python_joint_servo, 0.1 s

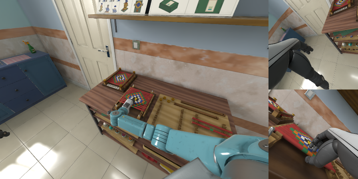R joints 38 -2 -48 55 -48 -87 101, 582 -186 850, 37 -42 -83, 50 -66 56, 25, tips 15 26 124, 24 69 125, 6 64 124. L joints 119 93 -104 142 68 -73 52, 367 337 1105, 0 0 -100, -100 0 0, 96, tips 15 12 123, 21 -106 124, 4 -106 125. Torso joints 367. Base. Head -22 41. Camera 127 -31 1432, 70 -28 -65, -37 -93 0
right.servo_j([0.658, -0.039, -0.832, 0.956, -0.845, -1.521, 1.771])
right.gripper.move(0.025)
right.move_thumb(0.015, 0.026, 0.124)
right.move_index(0.024, 0.069, 0.125)
right.move_middle(0.006, 0.064, 0.124)
left.servo_j([2.071, 1.631, -1.824, 2.487, 1.186, -1.274, 0.912])
left.gripper.move(0.096)
left.move_thumb(0.015, 0.012, 0.123)
left.move_index(0.021, -0.106, 0.124)
left.move_middle(0.004, -0.106, 0.125)
torso.move(0.367)
base.move(0.000, 0.000, 0.000)
head.move(-0.379, 0.713)

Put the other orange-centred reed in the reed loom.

right.servo_j([0.661, -0.031, -0.838, 0.977, -0.835, -1.532, 1.760])
right.gripper.move(0.028)
right.move_index(0.024, 0.068, 0.126)
right.move_middle(0.006, 0.070, 0.126)
head.move(-0.377, 0.712)
